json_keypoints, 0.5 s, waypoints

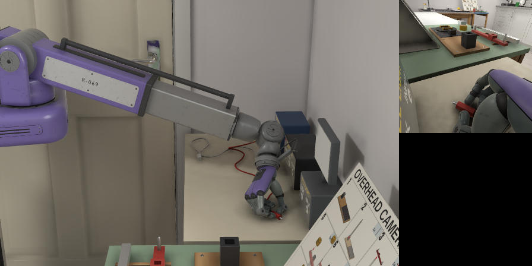R 642 -391 -3, 28 -48 -83, -86 -51 0, 0, tips 18 34 103, 19 60 104, 7 34 81, -8 30 73, -17 31 65. Base. Camera 166 -1605 720, 21 91 -36, 97 -22 0
{"arm": {"points": [607.8, -332.7, 96.5, 650.5, -385.4, -2.9, 633.4, -395.7, -2.8], "thumb": [18.1, 34.1, 103.1], "index": [18.9, 59.9, 104.2], "middle": [6.5, 34.2, 81.1], "ring": [-8.2, 30.2, 73.2], "little": [-17.0, 31.4, 64.7]}, "base": [0.0, 0.0, 0.000]}

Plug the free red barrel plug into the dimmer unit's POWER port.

{"arm": {"points": [611.7, -330.3, 91.9, 650.8, -385.9, -7.5, 633.0, -395.0, -7.5], "thumb": [18.1, 39.7, 101.0], "index": [19.9, 53.5, 100.7], "middle": [6.5, 34.4, 81.7], "ring": [-8.4, 30.6, 73.1], "little": [-16.9, 31.9, 66.8]}, "base": [0.1, 0.0, 0.000]}
